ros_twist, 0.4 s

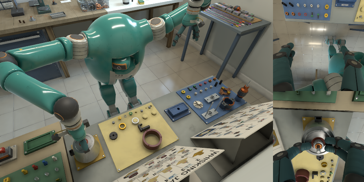R 485 -347 83, -1 0 -100, -99 -10 1, 30, tips 0 -25 128, 12 22 130, -12 22 130. L 259 314 275, 0 0 -100, 0 -100 0, 126, tips 0 75 145, 12 -74 147, -12 -74 147. Base. Camera 849 -295 709, -61 32 -72, 46 89 1

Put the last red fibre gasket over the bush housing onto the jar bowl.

right_twist: {linear: {x: 0.000, y: 0.000, z: 0.000}, angular: {x: 0.00, y: 0.00, z: 0.00}}
right_gripper: {position: 0.037}
right_thumb: {thumb_x: 0.000, thumb_y: 0.000, thumb_z: 0.000}
right_index: {index_x: 0.000, index_y: 0.003, index_z: 0.000}
right_middle: {middle_x: 0.000, middle_y: 0.000, middle_z: 0.000}
left_twist: {linear: {x: 0.000, y: 0.000, z: 0.000}, angular: {x: 0.00, y: 0.00, z: 0.00}}
left_gripper: {position: 0.126}
left_thumb: {thumb_x: 0.000, thumb_y: 0.000, thumb_z: 0.000}
left_index: {index_x: 0.000, index_y: 0.000, index_z: 0.000}
left_middle: {middle_x: 0.000, middle_y: 0.000, middle_z: 0.000}
cmd_vel: {linear: {x: 0.000, y: 0.000}, angular: {z: 0.000}}
